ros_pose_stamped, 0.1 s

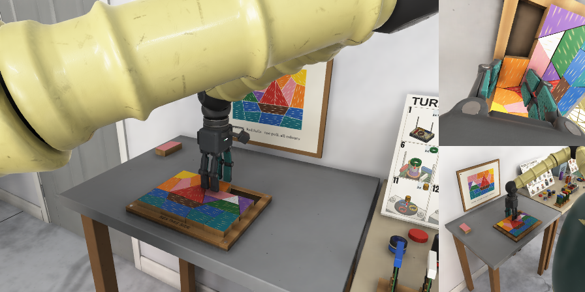R 669 -213 47, -1 0 -100, -100 5 1, 52. Base. Camera 0 -597 455, 81 45 -38, 48 -87 -1
pose: {position: {x: 0.6692, y: -0.2132, z: 0.0469}, orientation: {x: 0.691, y: -0.723, z: -0.003, w: 0.001}}
gripper: {position: 0.0521}
base: {forward: 0.0000, left: 0.0000, turn_left: 0.000}

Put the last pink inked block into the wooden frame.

pose: {position: {x: 0.6702, y: -0.2130, z: 0.0500}, orientation: {x: 0.691, y: -0.723, z: -0.003, w: 0.001}}
gripper: {position: 0.0590}
base: {forward: 0.0001, left: 0.0000, turn_left: 0.000}
